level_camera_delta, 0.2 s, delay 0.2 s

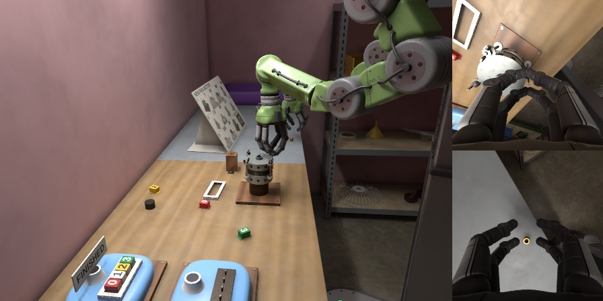R 305 496 1515, 22 94 27, 79 0 -62, 30, tips 18 -23 146, 18 23 146, -18 23 146, -18 -23 146. L 135 415 1024, 4 99 -10, 92 0 39, 0, tips 19 4 145, 18 -7 146, -18 -3 146, -18 5 145. Base. Camera 563, -1 37 93, 100 4 0

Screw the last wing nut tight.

R500500500500500500501t500500500i500500500m500501500r500500500 L497498499500538500500t500502500i500498501m500498501r500501500 B500500500
